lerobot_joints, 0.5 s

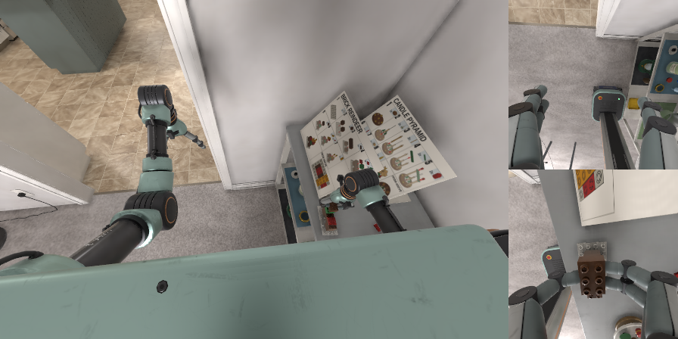R joints -18 29 110 28 -89 105, 326 -356 82, 0 0 -100, -9 -100 0, 26, tips 0 -23 129, 12 20 130, -12 20 130. L joints 34 -1 79 -1 -113 90, 578 227 232, 0 0 -100, 0 -100 0, 126, tips 0 75 145, 12 -74 147, -12 -74 147. Torso joints 930. Base. Camera 118 -7 817, 49 -5 -87, -10 -99 0
{"right_j1.pos": -18.1, "right_j2.pos": 29.3, "right_j3.pos": 109.8, "right_j4.pos": 27.8, "right_j5.pos": -89.3, "right_j6.pos": 104.6, "right_grip.pos": 20, "right_thumb_x.pos": 0.0, "right_thumb_y.pos": -22.9, "right_thumb_z.pos": 128.9, "right_index_x.pos": 11.5, "right_index_y.pos": 19.9, "right_index_z.pos": 130.3, "right_middle_x.pos": -11.5, "right_middle_y.pos": 20.0, "right_middle_z.pos": 130.4, "left_j1.pos": 34.0, "left_j2.pos": -1.4, "left_j3.pos": 78.6, "left_j4.pos": -1.3, "left_j5.pos": -112.6, "left_j6.pos": 90.4, "left_grip.pos": 100, "left_thumb_x.pos": 0.0, "left_thumb_y.pos": 75.1, "left_thumb_z.pos": 145.4, "left_index_x.pos": 11.5, "left_index_y.pos": -74.1, "left_index_z.pos": 146.5, "left_middle_x.pos": -11.5, "left_middle_y.pos": -74.1, "left_middle_z.pos": 146.5, "t1.pos": 930.4, "forward.pos": 0.0, "left.pos": 0.0, "turn_left.pos": 0.0}

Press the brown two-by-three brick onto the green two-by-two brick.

{"right_j1.pos": -17.7, "right_j2.pos": 27.8, "right_j3.pos": 108.5, "right_j4.pos": 25.8, "right_j5.pos": -88.5, "right_j6.pos": 103.5, "right_grip.pos": 9, "right_thumb_x.pos": 0.0, "right_thumb_y.pos": -8.7, "right_thumb_z.pos": 122.4, "right_index_x.pos": 11.5, "right_index_y.pos": 8.1, "right_index_z.pos": 125.7, "right_middle_x.pos": -11.5, "right_middle_y.pos": 8.2, "right_middle_z.pos": 125.3, "left_j1.pos": 34.0, "left_j2.pos": -1.4, "left_j3.pos": 78.6, "left_j4.pos": -1.2, "left_j5.pos": -112.6, "left_j6.pos": 90.4, "left_grip.pos": 100, "left_thumb_x.pos": 0.0, "left_thumb_y.pos": 75.2, "left_thumb_z.pos": 145.4, "left_index_x.pos": 11.5, "left_index_y.pos": -74.1, "left_index_z.pos": 146.5, "left_middle_x.pos": -11.5, "left_middle_y.pos": -74.1, "left_middle_z.pos": 146.5, "t1.pos": 930.4, "forward.pos": -0.1, "left.pos": 0.0, "turn_left.pos": 0.0}
